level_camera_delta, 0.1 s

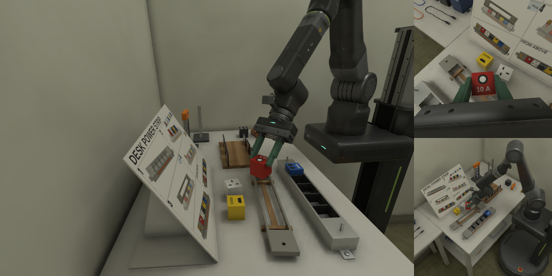R 139 283 521, -49 73 -47, -68 2 74, 44. Base. Camera 418, -2 37 93, 100 6 0

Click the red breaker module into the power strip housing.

R507500494501505501486 B500500500
